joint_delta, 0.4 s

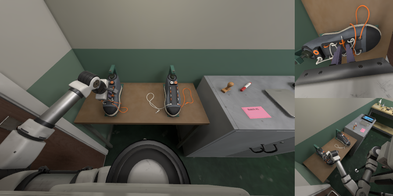R joints -98 89 84 122 99 72 65, 660 251 126, 43 0 -90, -90 -1 -43, 15. Torso joints 616. Base. Camera 246 1 602, 63 1 -77, 1 -100 0

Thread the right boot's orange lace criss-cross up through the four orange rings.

R497507490509491506493500
